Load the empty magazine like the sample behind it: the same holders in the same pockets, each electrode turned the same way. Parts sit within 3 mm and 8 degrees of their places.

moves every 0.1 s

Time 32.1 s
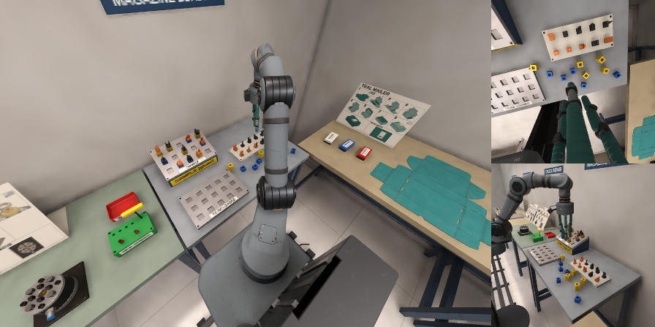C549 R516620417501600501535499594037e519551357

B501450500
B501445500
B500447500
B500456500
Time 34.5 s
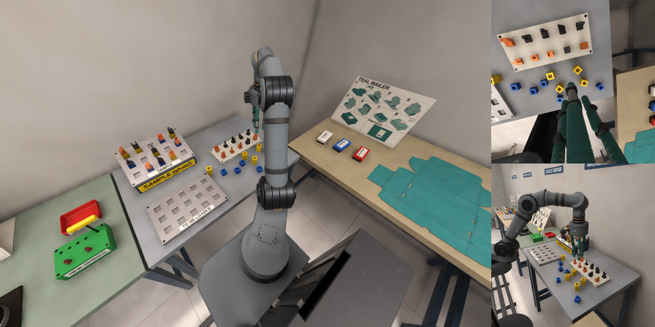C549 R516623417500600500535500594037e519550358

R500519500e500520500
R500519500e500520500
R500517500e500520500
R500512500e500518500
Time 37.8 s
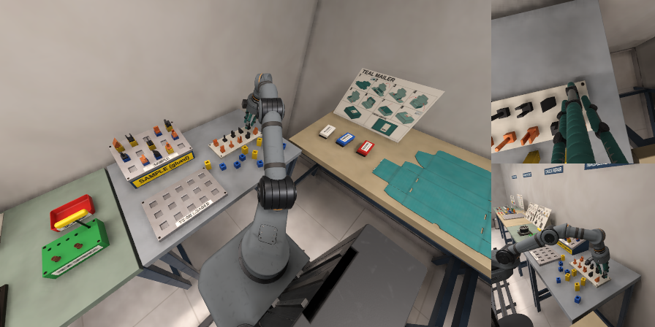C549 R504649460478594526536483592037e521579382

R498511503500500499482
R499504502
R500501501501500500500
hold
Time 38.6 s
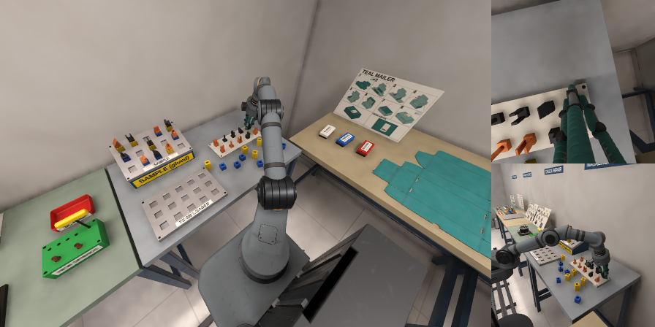C549 R503652461478594527536482592026e520580382

R500499500
R500492500
R500484500
R500475498500498500500
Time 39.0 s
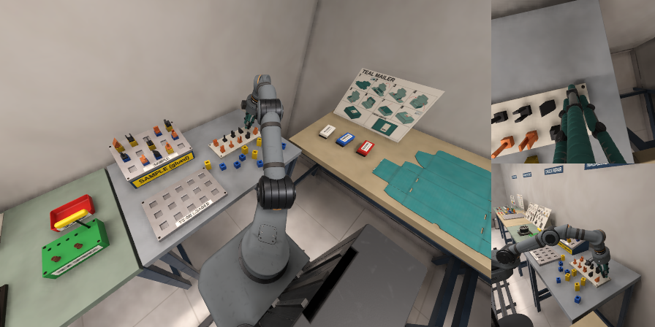C549 R503649461478594527536482592026e520579382

R502468494499496500500
R507463485499493499500
R511465475499489499500
R515473466499483499500
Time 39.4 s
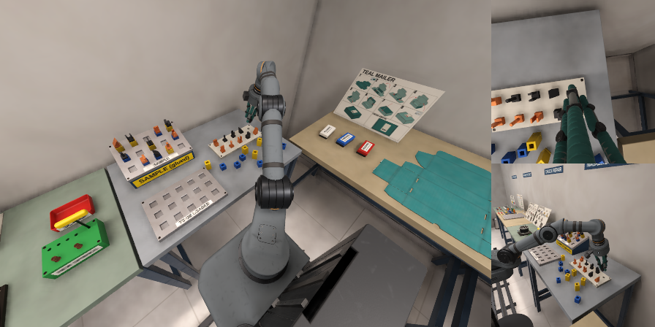C549 R506634455477594524526482595026e522573379

R517485460498478500500
R518495457498476500500
R518501457499477500500
R516506459499480501500
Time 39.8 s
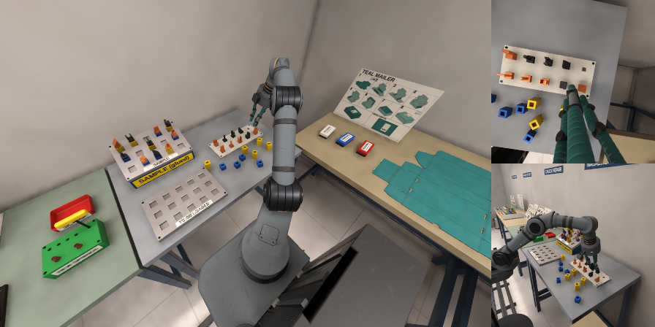C549 R513630438470594515493482598026e531561368

R514511464499483501500
R510515476499489500500
R506515487499494500500
R502510495e506503499
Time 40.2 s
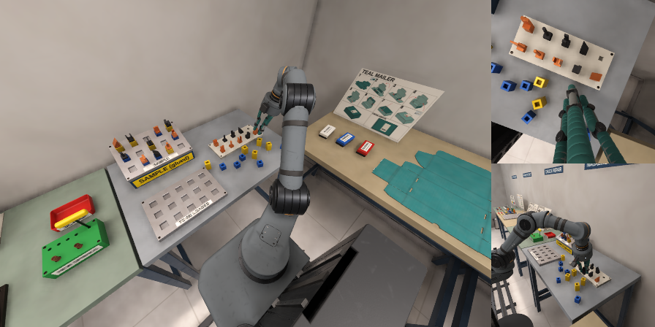C549 R518635427467594509476482595026e536558362

hold
hold
hold
hold
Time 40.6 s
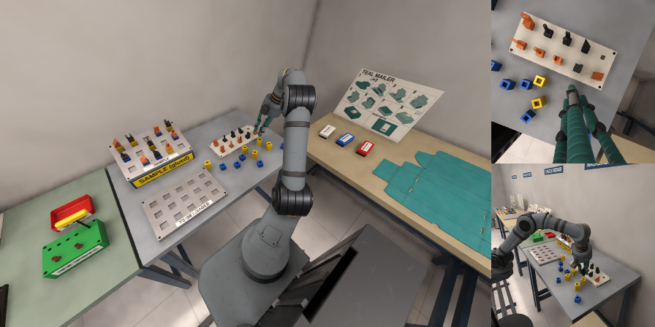C549 R518636426467594509475483595026e537559362

hold
R500500499
hold
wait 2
R500500500500500501500
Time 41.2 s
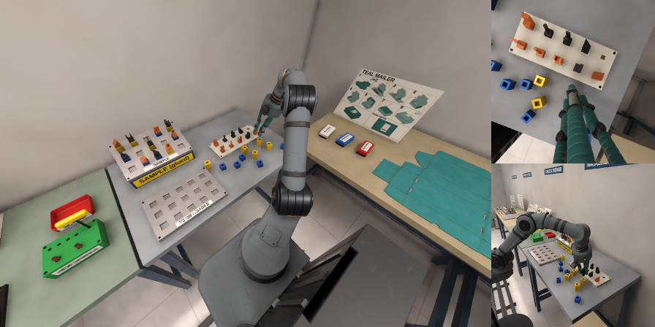C549 R518636426467594509475483595026e537558362

R502502499501500503500
R503504499501501504500
R502504499501500503500
R501505499
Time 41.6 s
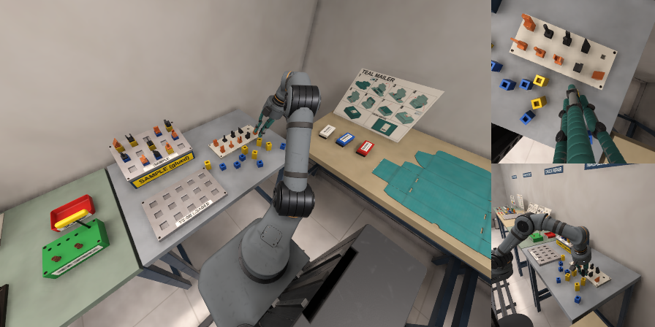C549 R518637426463592510476480595026e539559361

R500506500501500501500
R500506499
R500505499
R500505500
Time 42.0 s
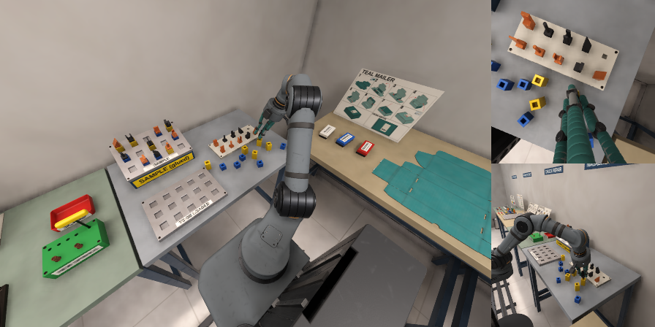C549 R519640426462592511477479595026e540559361

R500506500
R500506500
R500505500
R500505501
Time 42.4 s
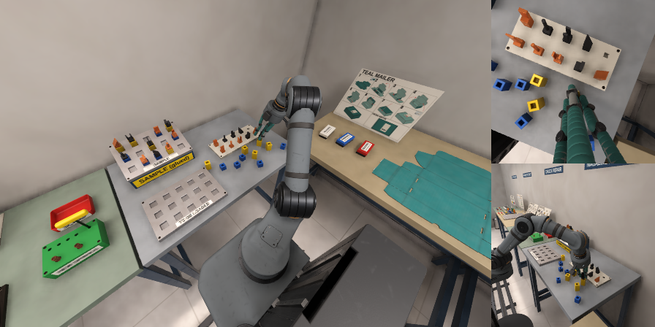C549 R519642425462592511477479595026e540559361

R500506501
R501506500
R500500501500500500500
R501500500
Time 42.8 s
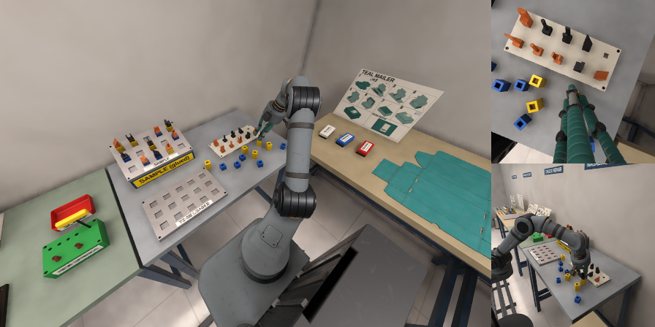C549 R518643426462592511477479595026e540559361

hold
hold
hold
hold
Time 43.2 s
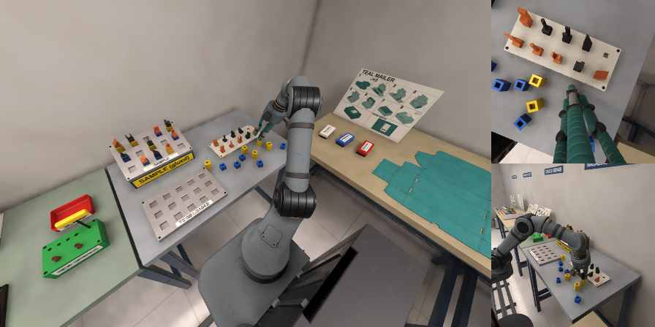C549 R519643426462592511477479595026e540559361

hold
R500501499
R500503499
R500504500499500499500
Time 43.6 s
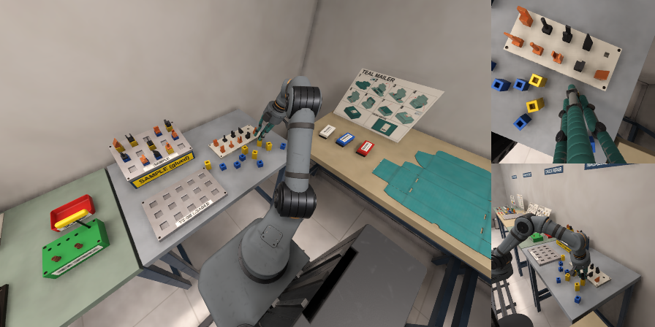C549 R519644425462592511477479595026e540559361

R500504501
R500502500500500500500
hold
hold
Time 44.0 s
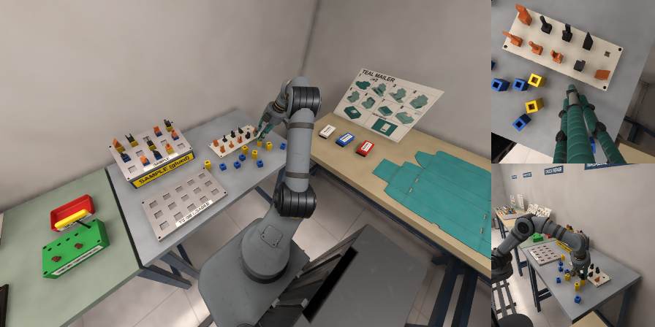C549 R519644426462592511477479595026e540560362

hold
R500501500500500500511
hold
R500500500
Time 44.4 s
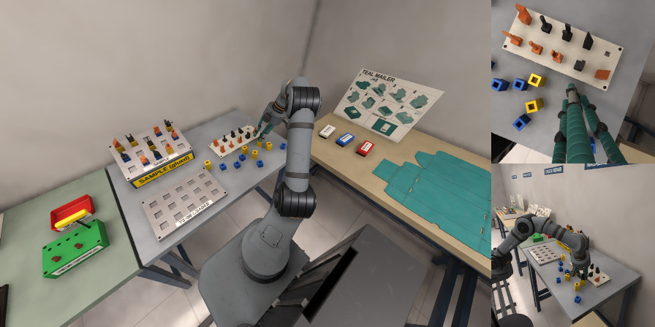C549 R519644425462592511477479595036e540560361

hold
hold
R500494500
R500485500
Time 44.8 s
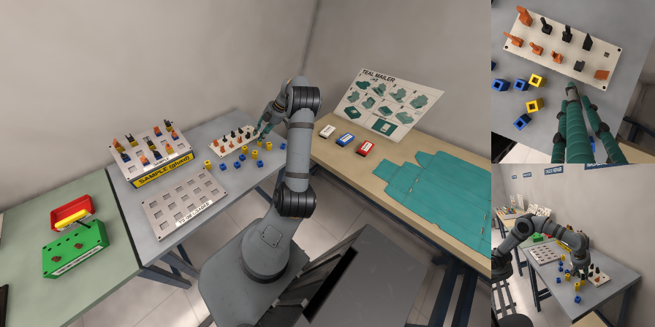C549 R519643425462592511477479595037e540559361

R498476501500501500500
R495469504500503500500
R489472510499507499500
R481481517499513499500
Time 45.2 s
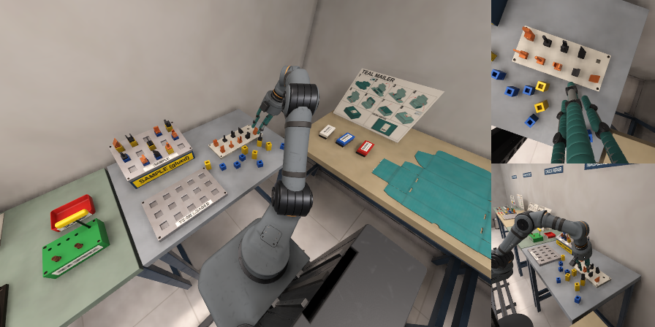C549 R515631429464592513485480597037e537557360

R473490523500518500500
R471497526500522500500
R470502527500524501500
R469506528501524502500
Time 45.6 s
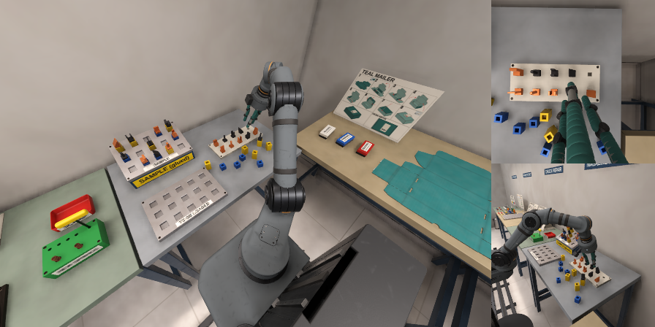C549 R503630440470592524517481597037e527557363

R473513524502520502500
R479522519502515501500
R487524512502509501500
R494521506501505501500
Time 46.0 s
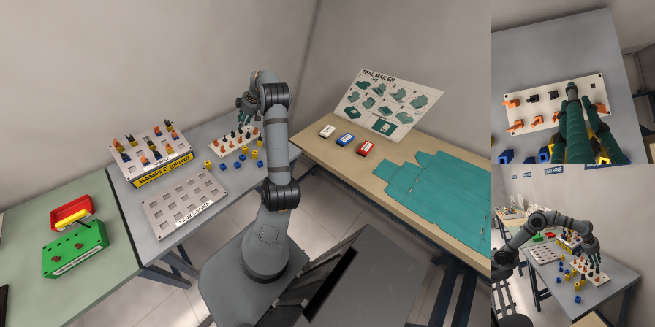C549 R495639447474591531536480591037e520559366

R499514502
R500506500
hold
hold
R500501500
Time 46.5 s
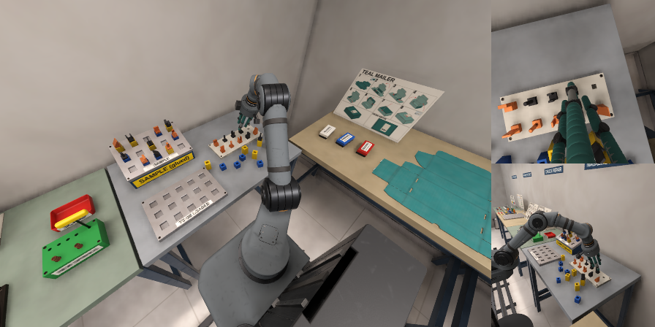C549 R494641447474591531537480591037e520560367

R499508503
R497515505500499499500
R495520507
R494521507
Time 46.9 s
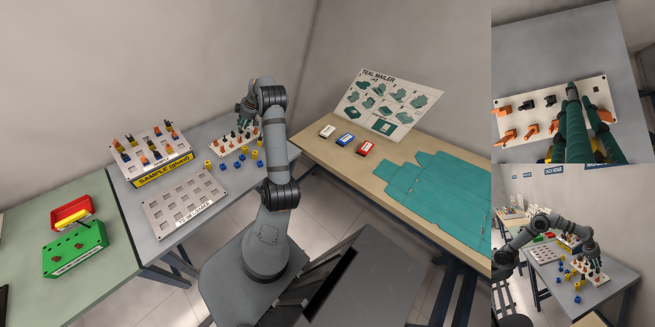C549 R493647449474592531536480591037e518563370

R495516506
R497510504501500500482
R499505502
hold
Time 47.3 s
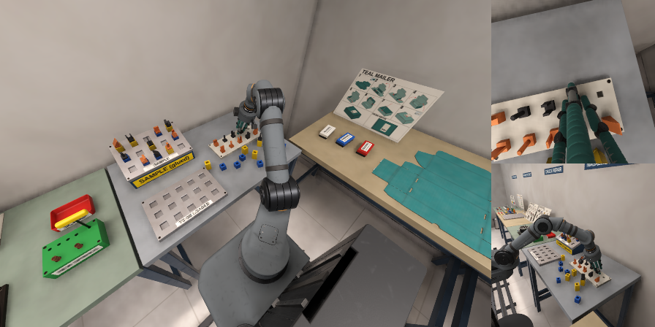C549 R492652451474591531536479591031e517566373

hold
hold
hold
hold
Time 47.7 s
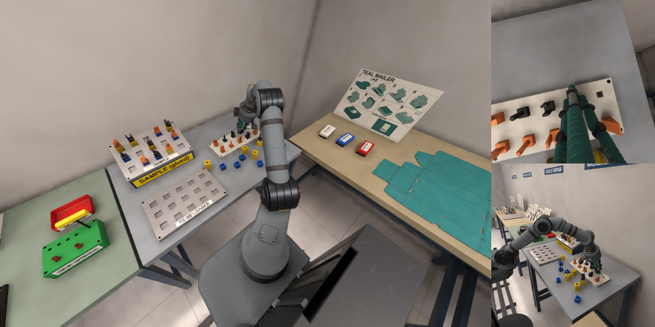C549 R492652451474591531536479591026e517566372

R500500500500500500490
R500499500
R500493500
R500484500
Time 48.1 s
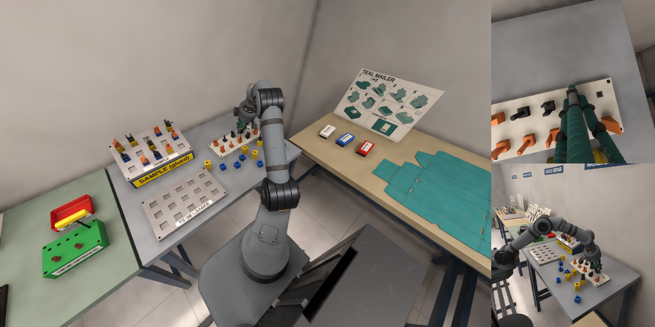C549 R492651451474591531536479591026e517565372

R501475498500501500500
R502469493
R507465482500503500500
R512464471499504500500
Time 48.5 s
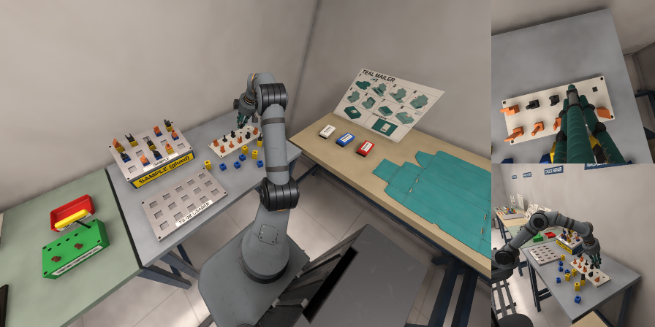C549 R493638447475591533539478590026e518558365

R517471459499506500500
R520482451499508500500
R523490446498509500500e518474449
R523495445498509500500
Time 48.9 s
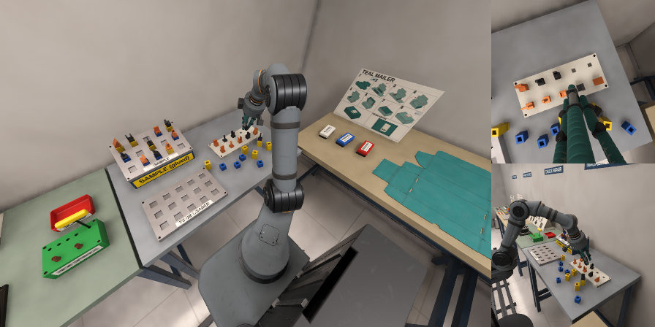C549 R501629427479591536549478585026e525545345

R523500446498510500500
R522503446498510500500
R523506446498509500500
R522509447498509500500
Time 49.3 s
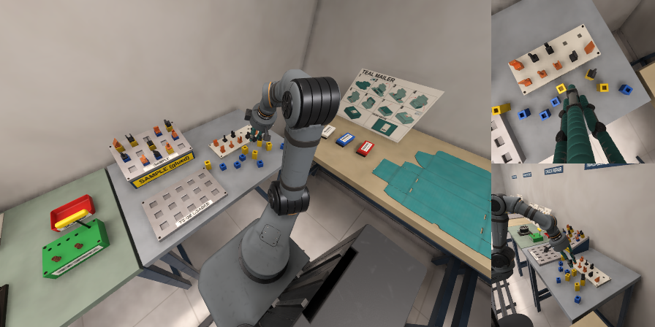C549 R511629404484591538561478577026e531539322

R520516454499507500500
R515522465499505500500
R509523479e509500493
R504518490e508500505
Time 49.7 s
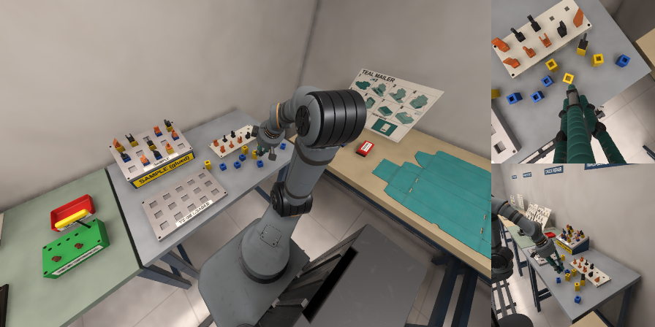C549 R518637388487591540567479571026e535538310

R502511496e504500505
Re502500502
hold
R500499500500501500500
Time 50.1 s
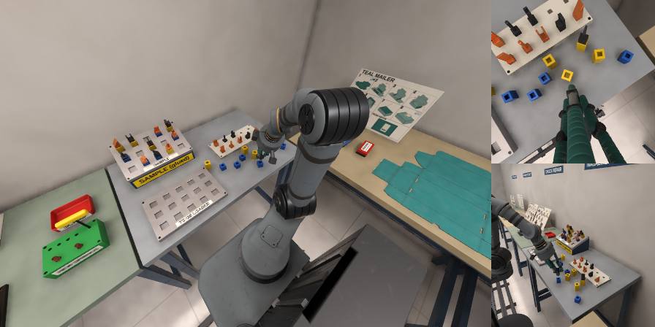C549 R518640387487591539567479572026e536538311

hold
hold
R500507501500501500500
R499513501500502500500e501501511
